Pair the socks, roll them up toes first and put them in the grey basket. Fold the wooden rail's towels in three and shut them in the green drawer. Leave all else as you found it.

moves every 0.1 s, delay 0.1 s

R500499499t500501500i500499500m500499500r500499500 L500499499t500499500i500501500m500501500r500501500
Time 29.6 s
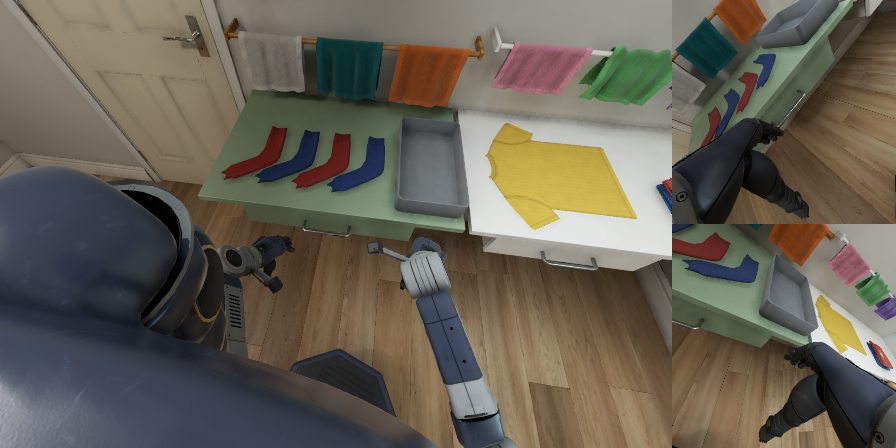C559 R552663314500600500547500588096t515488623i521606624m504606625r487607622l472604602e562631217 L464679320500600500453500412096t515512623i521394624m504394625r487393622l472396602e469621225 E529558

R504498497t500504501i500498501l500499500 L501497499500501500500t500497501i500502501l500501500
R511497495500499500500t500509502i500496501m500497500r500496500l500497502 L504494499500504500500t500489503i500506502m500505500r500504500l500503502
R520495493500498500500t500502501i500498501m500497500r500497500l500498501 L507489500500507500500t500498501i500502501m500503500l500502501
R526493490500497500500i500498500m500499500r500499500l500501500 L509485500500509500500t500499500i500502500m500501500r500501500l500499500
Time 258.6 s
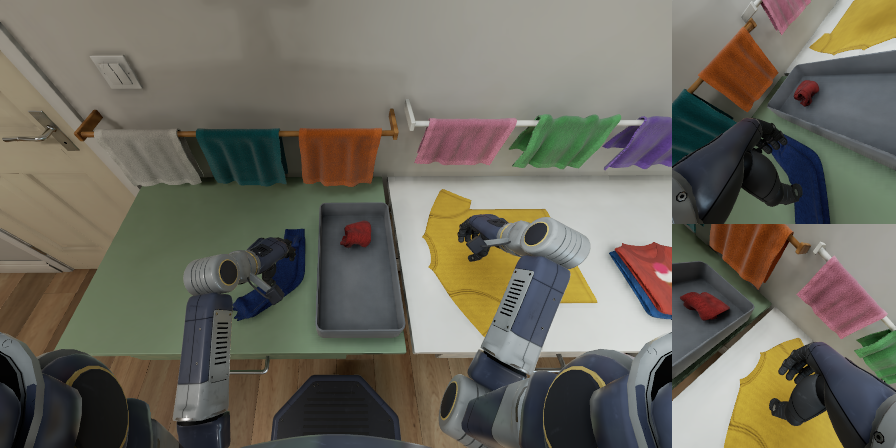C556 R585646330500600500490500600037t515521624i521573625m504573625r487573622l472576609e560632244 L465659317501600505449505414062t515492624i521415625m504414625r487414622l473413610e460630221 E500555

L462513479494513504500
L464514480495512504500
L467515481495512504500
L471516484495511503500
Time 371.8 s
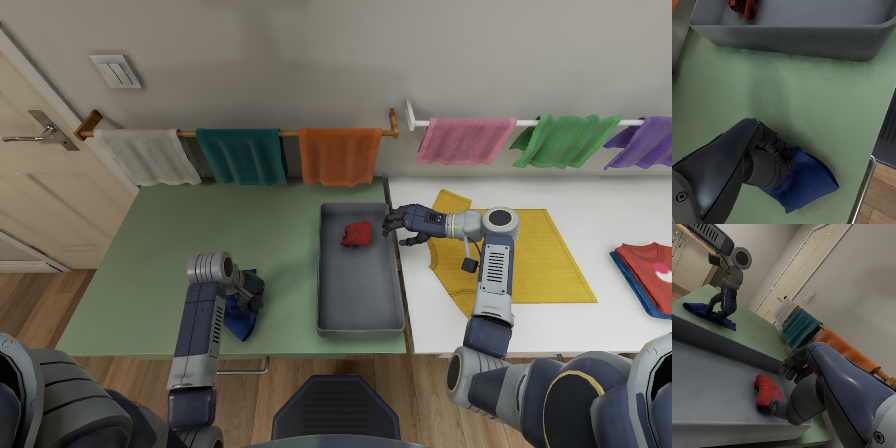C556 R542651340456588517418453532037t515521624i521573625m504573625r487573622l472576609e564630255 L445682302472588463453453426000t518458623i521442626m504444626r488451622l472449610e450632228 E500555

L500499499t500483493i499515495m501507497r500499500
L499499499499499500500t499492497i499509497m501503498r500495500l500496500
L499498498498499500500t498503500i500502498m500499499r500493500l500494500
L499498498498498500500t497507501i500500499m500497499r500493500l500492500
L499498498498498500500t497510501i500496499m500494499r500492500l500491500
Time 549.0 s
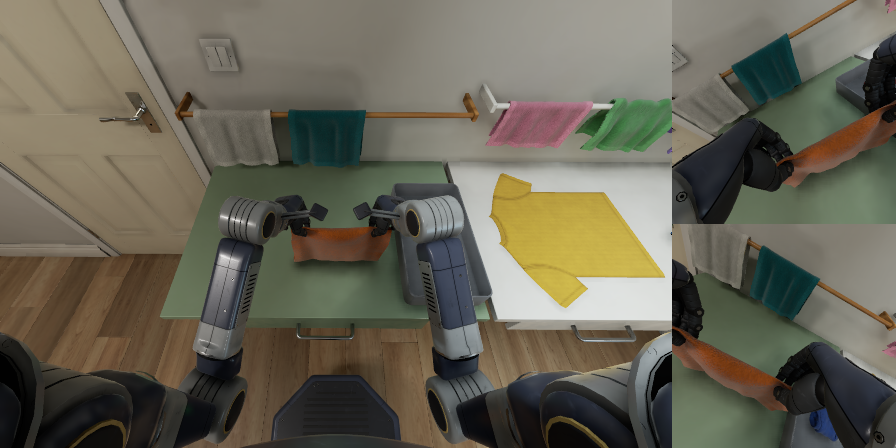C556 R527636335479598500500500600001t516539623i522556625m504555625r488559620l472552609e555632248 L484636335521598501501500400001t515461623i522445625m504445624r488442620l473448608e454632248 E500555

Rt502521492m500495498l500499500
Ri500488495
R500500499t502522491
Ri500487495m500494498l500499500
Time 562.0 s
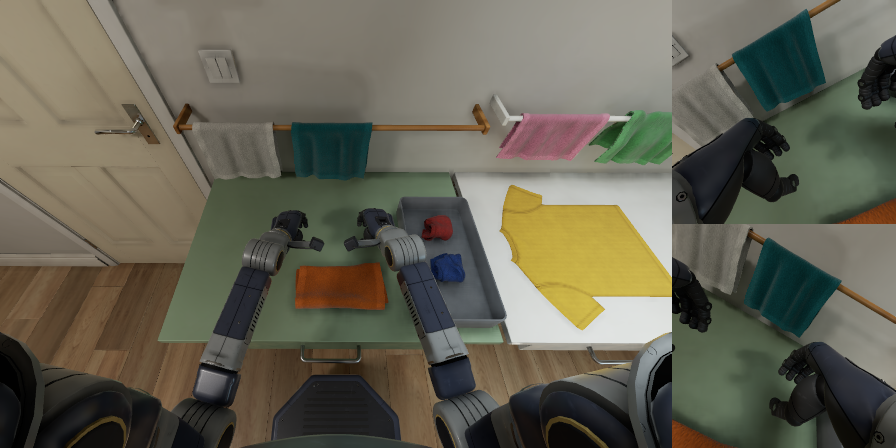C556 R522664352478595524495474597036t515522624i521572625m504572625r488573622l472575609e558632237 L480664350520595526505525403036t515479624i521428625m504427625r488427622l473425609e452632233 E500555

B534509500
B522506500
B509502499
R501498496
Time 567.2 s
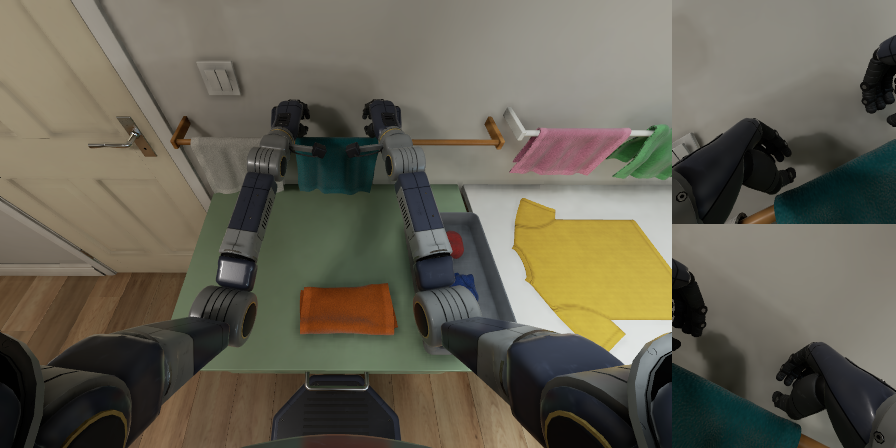C556 R524613407479568570499428569015t515531624i521562625m504562626r488563622l472565609e551620279 L482613406520568571501572430016t514469625i521438625m504438625r488437621l473435609e456620278 E500555

R500503498 L501503498
R499502496 L501503496
R499502494 L501502494
R499502493 L500502493
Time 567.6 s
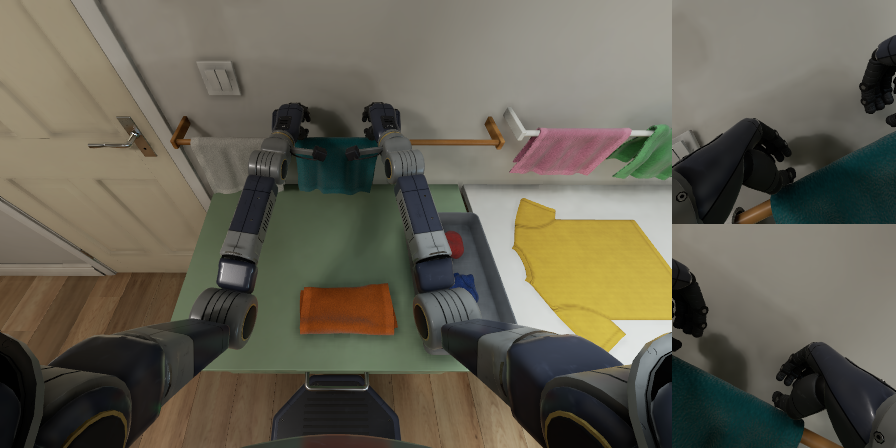C556 R524615405479568570499428570015t515532624i521562625m504562626r488563622l472565609e551621278 L482615405520568571501572431016t514469625i521438625m504438625r488437621l473435609e456621277 E500555

R500503493 L500503493
R500503493 L500503493t501501500
R500503493 L501504492
R500503492t500496501 L501504492
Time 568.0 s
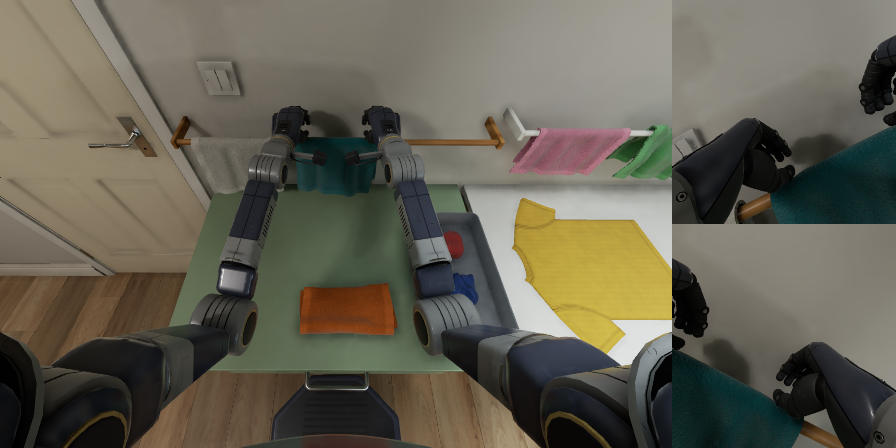C556 R524616403479568570499428569012t515535623i521562625m504562626r488563622l472565609e551622276 L482616403520567571501572431011t515464624i521438625m504438625r488437621l473435609e457622275 E500555

R500503492 L500504493t500506501
R500503493t500493502 L500504493t500509501
R499504493t500491502 L500504493t499510502
R499504493 L500504492t499512502
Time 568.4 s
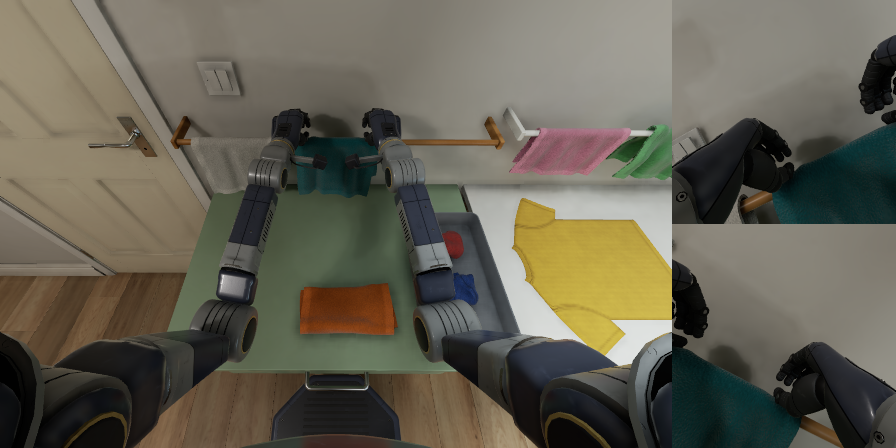C556 R524616401479567571500428569009t516537623i521562625m504562626r488563622l472565609e551623274 L482616400520567571501572431008t516461622i521438625m504438625r488437621l473435609e456623273 E500555

R499504492t499488503 L501505492t499514503
R500504492t499487503 L501505492t499516503
R500505492t499485503 L501505491t498518504
R500505492t499483503 L500505491t498520504
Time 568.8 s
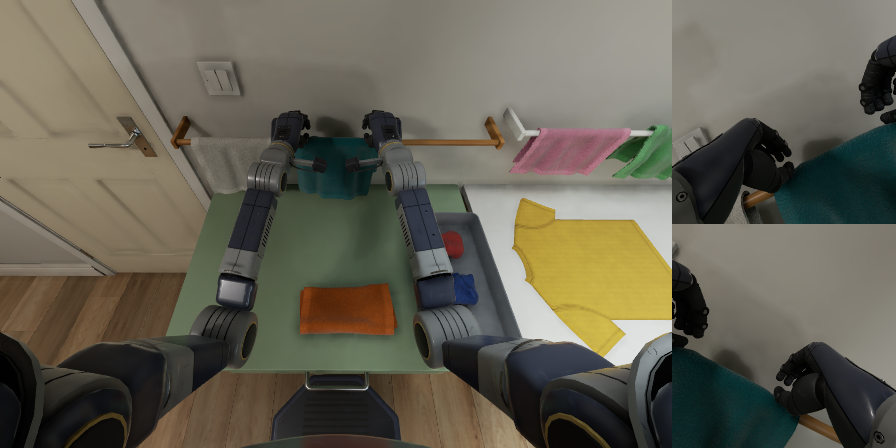C556 R524615399479567571500427569009t516538623i521562625m504562626r488563622l472565609e551624272 L483615398520567571501573431008t516461622i521438625m504438625r488437621l473435609e457624271 E500555

R499505492t499482503 L500506493t498520504
R499505493t498481503 L500507494t498520503
R500506495t498482503 L501507495t497520503
R500506498t498486502 L500507498t497516502
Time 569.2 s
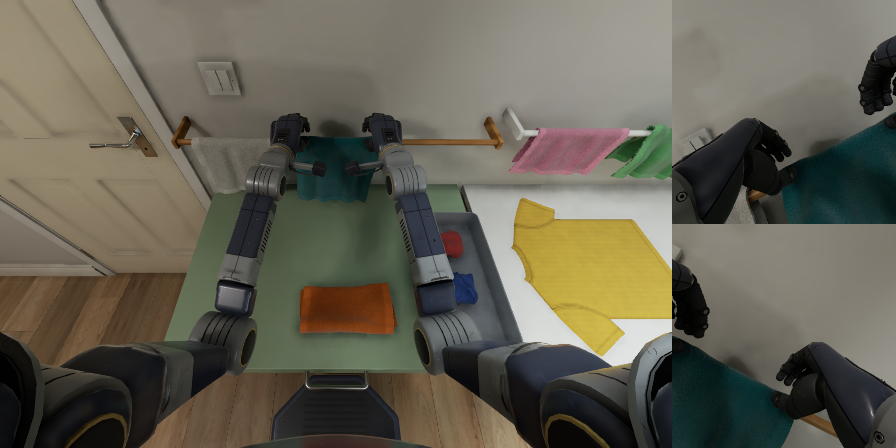C556 R524616396479568570499428569021t515526625i521562625m504562626r488563622l472565609e551625271 L482616396520568571501572431022t515475625i521438625m504438625r488437621l473435609e456625270 E500555

Rt500501500 Lt499497500
Rt501510499 L500498498t501488499
Rt501512498 Lt501487499
Rt500511498 Lt501490499
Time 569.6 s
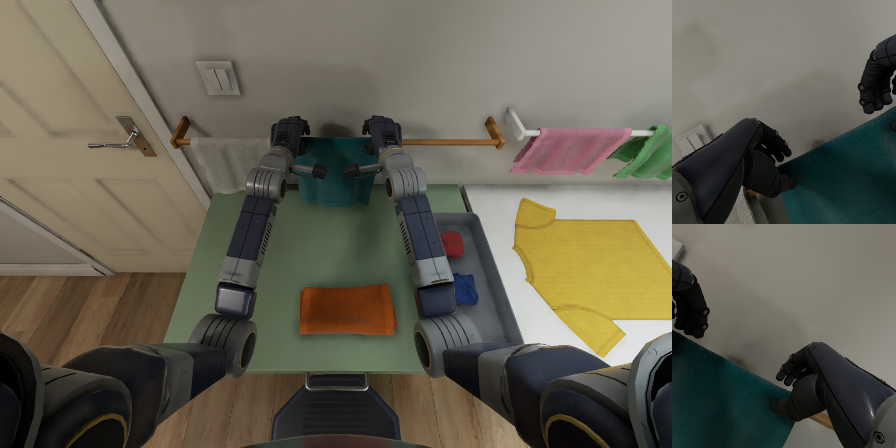C556 R524617395479568570499428570023t515524626i521562625m504562626r488563622l472565609e552626268 L483617394520568570501572430022t514474626i521438625m504438625r488437621l473435609e456626268 E500555

Rt500510498 Lt501492498
Rt500509498 Lt501494498
Lt501495498
Rt500505499 Lt500495499
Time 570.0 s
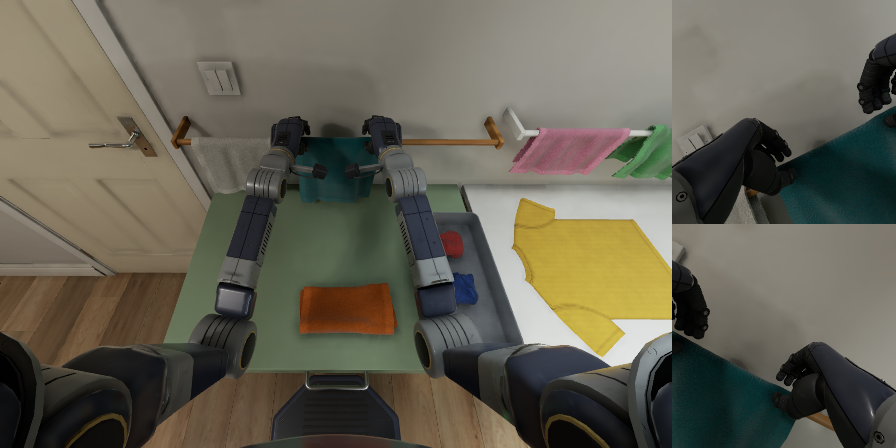C556 R524616395479568570499428570015t515531624i521562625m504562626r488563622l472565609e552626269 L483617395520568570501572430017t515470624i521438625m504438625r488437621l473435609e456626268 E500555

hold
hold
Lt500495499
hold
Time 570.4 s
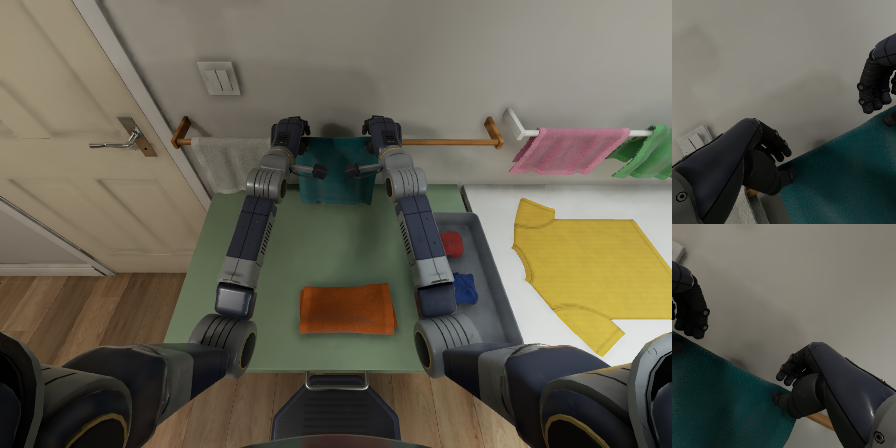C556 R524616395479568570499428570014t515532624i521562625m504562626r488563622l472565609e552626269 L483617395520568570501572430016t515469624i521438625m504438625r488437621l473435609e456626268 E500555

hold
hold
Rt500503500
hold
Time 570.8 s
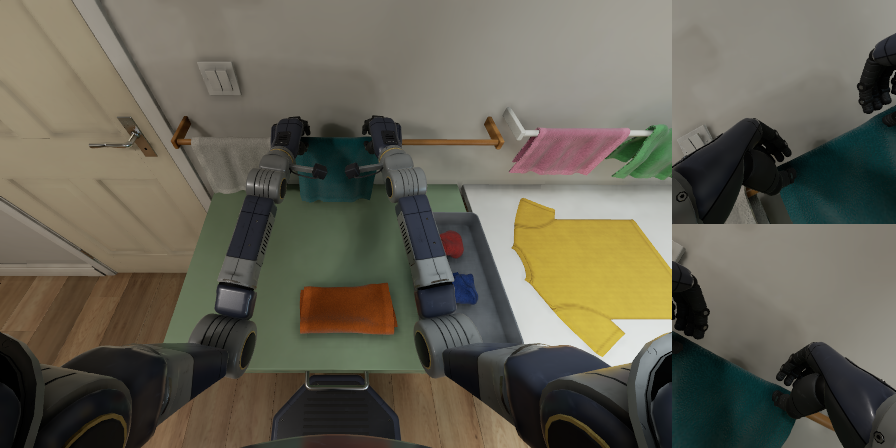C556 R524616395479568570499428570015t515532624i521562625m504562626r488563622l472565609e552626269 L483617395520568570501572430016t515469624i521438625m504438625r488437621l473435609e456626268 E500555

Rt500502500 Lt500494499
hold
hold
hold
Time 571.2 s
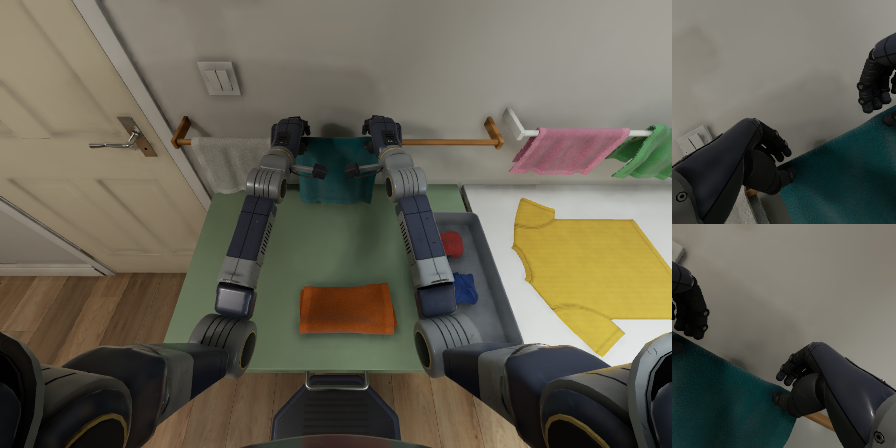C556 R524616395479568570499428570015t515532625i521562625m504562626r488563622l472565609e552626269 L483617395520568570501572430016t515469625i521438625m504438625r488437621l473435609e456626269 E500555

hold
Rt499502499
hold
hold
